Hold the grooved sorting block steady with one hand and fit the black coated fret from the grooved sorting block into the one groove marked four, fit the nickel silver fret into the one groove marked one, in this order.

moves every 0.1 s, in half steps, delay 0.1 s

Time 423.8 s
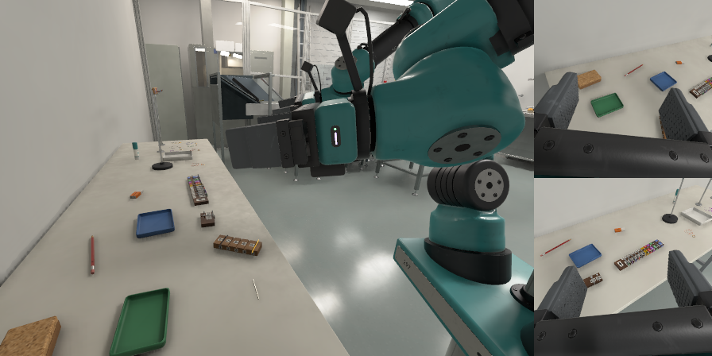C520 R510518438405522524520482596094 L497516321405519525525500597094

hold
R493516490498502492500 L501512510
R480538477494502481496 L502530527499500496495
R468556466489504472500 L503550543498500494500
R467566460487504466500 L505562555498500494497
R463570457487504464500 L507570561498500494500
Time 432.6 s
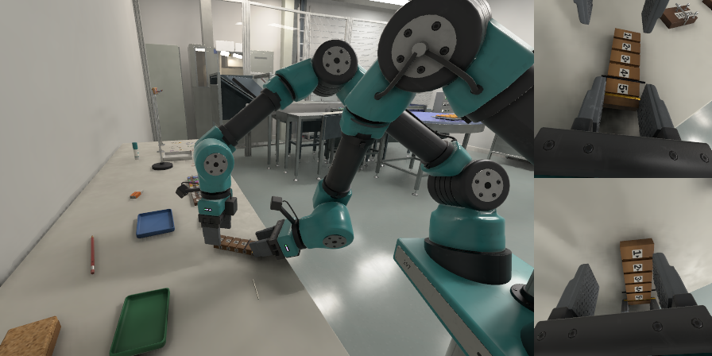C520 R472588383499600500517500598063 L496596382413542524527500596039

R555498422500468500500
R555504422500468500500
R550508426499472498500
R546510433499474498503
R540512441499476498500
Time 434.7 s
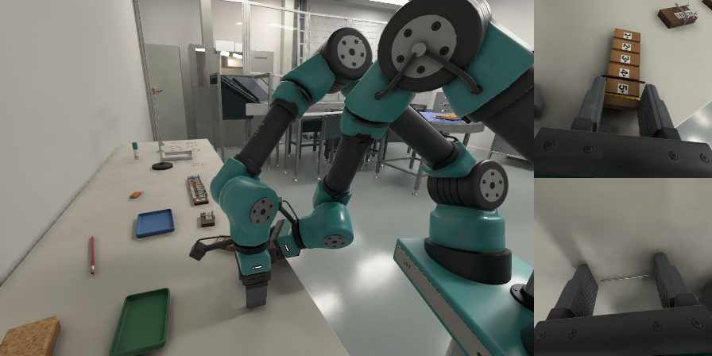C520 R494599350499600499472500596066 L497596382413542524527500596039

R500504500501500497484
hold
hold
R500504500
hold
hold
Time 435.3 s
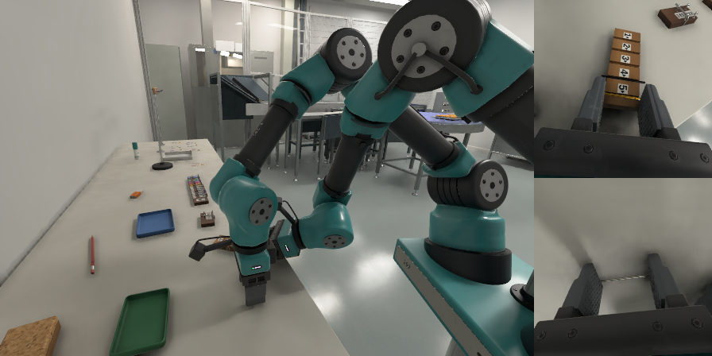C520 R494599350500600500472500596054 L496596382413542524527500596039

R500498500500502500495
R498492501
R490472507500502500500
R479456519500506500500
R460456546500516500500
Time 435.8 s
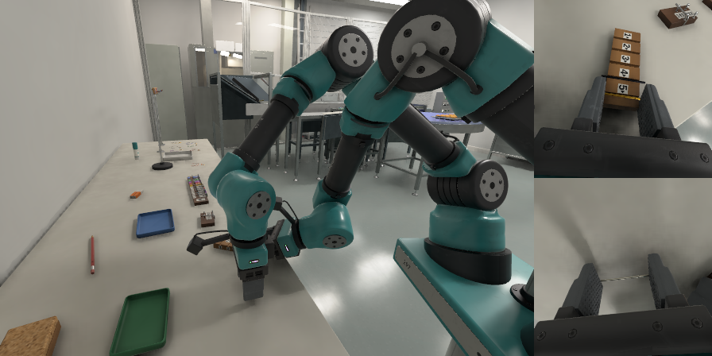C520 R492595351500600500474500597054 L497596382413542524527500596039

R444468570500526500500
R441482586501532502500
R445492591501536502500
R450500589501536502500
R458504580501532502500
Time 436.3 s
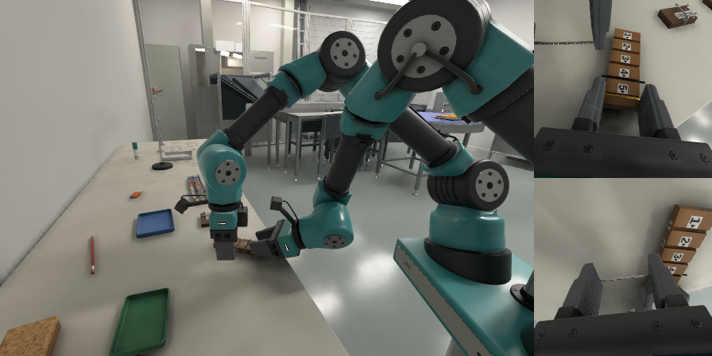C520 R478589372500600499502501600054 L496596382413542524527500596039

R467508569501528502500
R474512558498524501500
R487516544500520500500
R495518531501514502500
R500512515501508502500
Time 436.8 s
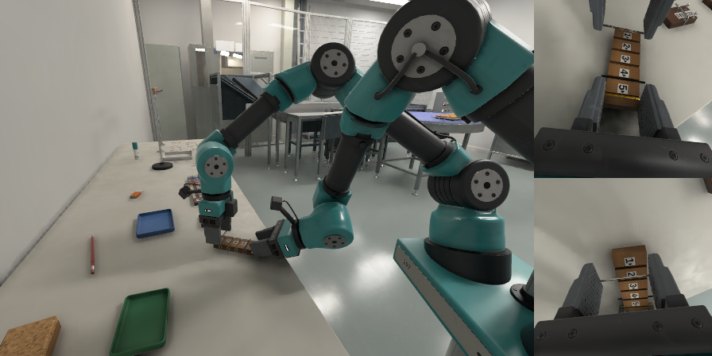C520 R471592389499600499525501597054 L497596382413542524527500596039

hold
R500500500
hold
R500502500
R502508499500498500500
R502514499
R502512499
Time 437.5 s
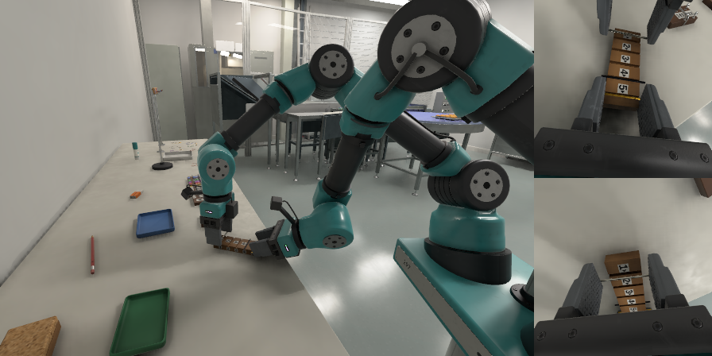C520 R471594390498600499527501596054 L496596382413542524527500596039

R500508500
hold
R498502501
R498502501
R500504500
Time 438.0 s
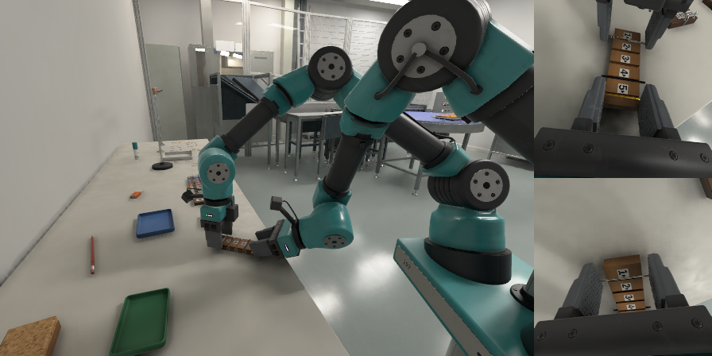C520 R471596390498600499527501596054 L496596382413542524527500596039

hold
hold
R500502500500500500510
R500502500500500500509
hold
hold
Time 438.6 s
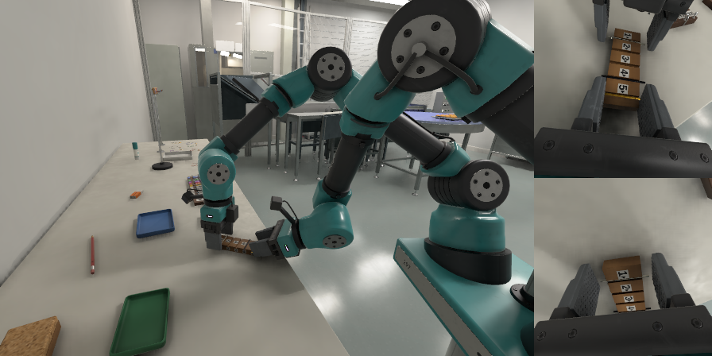C520 R471596390498600499527501596064 L496596382413542524527500596039

hold
hold
R500488500
R500474500
R500460500
R500456500
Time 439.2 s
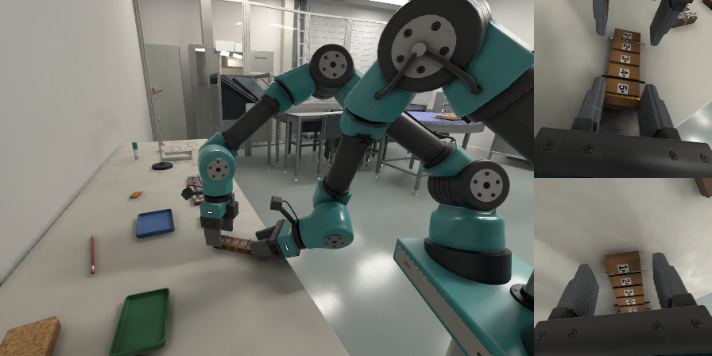C520 R471593390498600499527501596063 L496596382413542524527500596039

R500472500
R500492500
hold
hold
L500500500500500500517
hold
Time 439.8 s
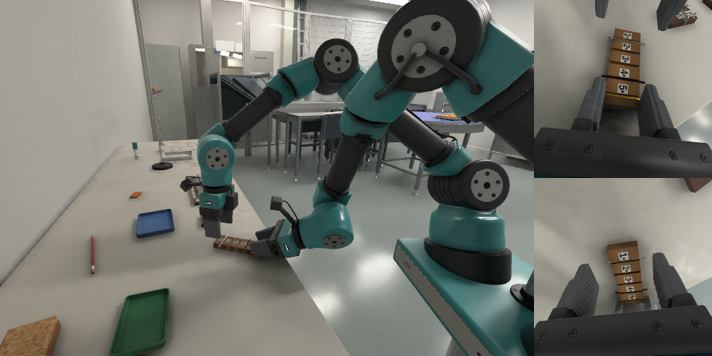C520 R471587390498600499527501596063 L496596382413542524527500596039

hold
hold
R500496500500500500505 L502498499500500500507
R500476500 L513486496
R500454500500500500506 L525472494500500500509
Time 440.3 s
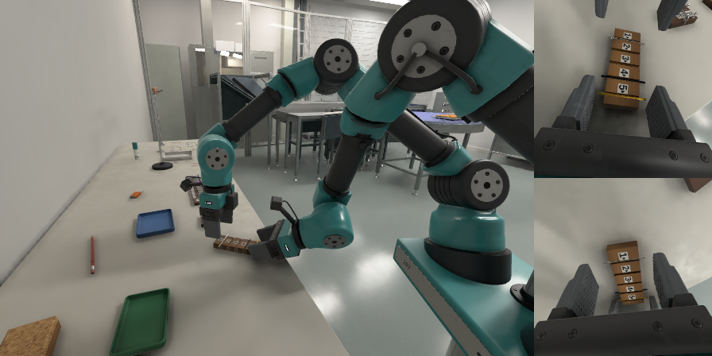C520 R471587390498600499527501596068 L497596382413542524527500596063

R500444500 L525450494
R500444500500500500506 L521430493500500500508
R499444498 L519420494
R498448501 L517424495
R500468500 L510454497
